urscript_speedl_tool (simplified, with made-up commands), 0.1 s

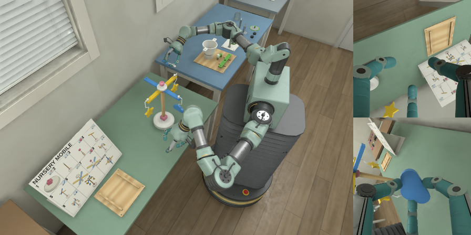R -58 1039 1274, -53 53 -66, 27 85 45, 37, tips 0 -26 146, 25 14 146, -22 13 145. L -26 1018 625, -42 91 -7, -30 -21 -93, 63, tips 0 40 147, 34 -20 147, -34 -19 147. Base. Camera 1298, 0 79 62, 100 0 0

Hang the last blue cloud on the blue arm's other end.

right: speedl(in_tool([-0.023, -0.049, 0.099, 0.31, -0.04, 0.63]), a=5)
right: rq_move(215)
right: set_thumb([0.000, 0.000, 0.000])
right: set_index([-0.010, 0.000, 0.000])
right: set_middle([-0.016, -0.003, 0.010])
left: speedl(in_tool([0.000, 0.000, 0.000, 0.00, 0.00, 0.00]), a=5)
left: rq_move(142)
left: set_thumb([0.000, 0.000, 0.000])
left: set_index([0.000, 0.000, 0.000])
left: set_middle([0.000, 0.000, 0.000])
set_base([0.000, 0.000, 0.00])
